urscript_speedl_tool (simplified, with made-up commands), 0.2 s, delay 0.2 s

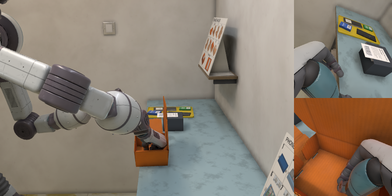R -7 607 1413, -28 84 46, 96 20 22, 0, tips 21 50 153, 27 62 155, 9 56 79. L -63 552 1676, 77 63 -5, 10 -20 -98, 30, tips 21 -23 154, 22 -93 154, 9 -54 93. Base. Camera 1388, -1 24 97, 100 3 0

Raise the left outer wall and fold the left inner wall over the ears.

right: speedl(in_tool([-0.003, 0.005, 0.004, 0.00, 0.00, 0.00]), a=5)
right: rq_move(255)
right: set_thumb([0.000, 0.000, 0.000])
right: set_index([0.000, 0.000, 0.000])
right: set_middle([0.000, 0.000, 0.000])
left: speedl(in_tool([0.017, 0.118, -0.004, -0.43, -0.42, -0.31]), a=5)
left: rq_move(190)
left: set_thumb([0.000, 0.000, 0.000])
left: set_index([0.000, 0.000, 0.000])
left: set_middle([0.000, 0.000, 0.000])
set_base([0.000, 0.000, 0.00])
